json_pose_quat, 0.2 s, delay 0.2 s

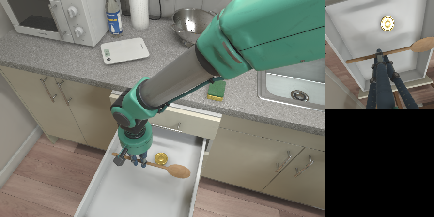R 733 508 105, -1 -1 -100, -21 -98 1, 18. Camera 377 602 837, 57 -29 -77, -45 -89 1
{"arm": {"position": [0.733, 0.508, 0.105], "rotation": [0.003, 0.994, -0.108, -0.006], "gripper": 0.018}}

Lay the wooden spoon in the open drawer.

{"arm": {"position": [0.733, 0.508, 0.028], "rotation": [0.000, 0.994, -0.107, -0.002], "gripper": 0.000}}
